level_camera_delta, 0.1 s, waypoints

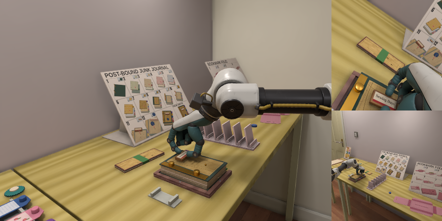R 35 273 559, -10 99 -6, -74 -3 67, 9, tips 16 30 107, 19 62 109, 7 46 63, -10 43 56, -22 42 51. Base. Camera 1092, -1 25 97, 100 5 0

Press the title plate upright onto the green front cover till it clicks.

R500507500500500500491t500508496i501491496m500499501r501499501l501499501 B501500500
